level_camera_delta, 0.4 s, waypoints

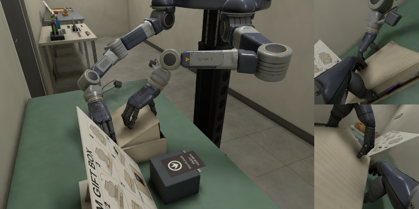R -177 497 667, 20 96 -19, 33 -24 -91, 72, tips 14 3 124, 19 91 125, 4 91 125, -12 91 122, -28 93 108. L -67 430 683, 2 100 1, 93 -2 37, 81, tips 15 4 124, 21 -93 125, 4 -93 125, -12 -92 122, -27 -93 108. Base. Camera 1328, -1 48 88, 100 2 0

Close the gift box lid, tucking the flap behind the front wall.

R504500500500498500501t502499501i505500501m500500500r500500500l500500501 L497503498500500500484t500482501i500500499m500500500r500500500l500500500 B500500500
